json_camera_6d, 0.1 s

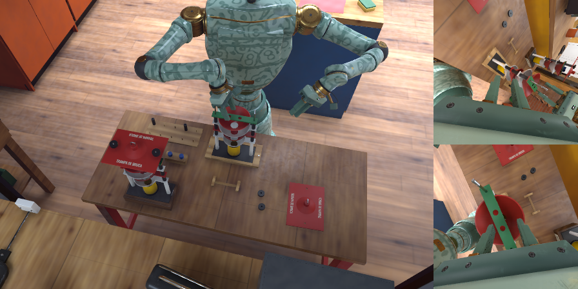R 51 -126 1371, 31 65 70, -42 75 -51, 48. L 312 -126 1393, -62 62 48, -70 -17 -69, 24. Base. Camera 1365, -3 -57 -82
{"right": {"position": [0.051, -0.126, 1.371], "rotation": [0.852, 0.133, -0.506, -0.420, 0.750, -0.511], "gripper": 0.048}, "left": {"position": [0.312, -0.126, 1.393], "rotation": [0.347, 0.767, -0.540, -0.701, -0.171, -0.693], "gripper": 0.024}, "base": [0.000, 0.000, 0.000]}

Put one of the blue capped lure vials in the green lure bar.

{"right": {"position": [0.052, -0.125, 1.371], "rotation": [0.853, 0.134, -0.504, -0.420, 0.750, -0.511], "gripper": 0.048}, "left": {"position": [0.313, -0.125, 1.393], "rotation": [0.346, 0.767, -0.540, -0.700, -0.172, -0.693], "gripper": 0.024}, "base": [0.020, 0.046, -0.113]}
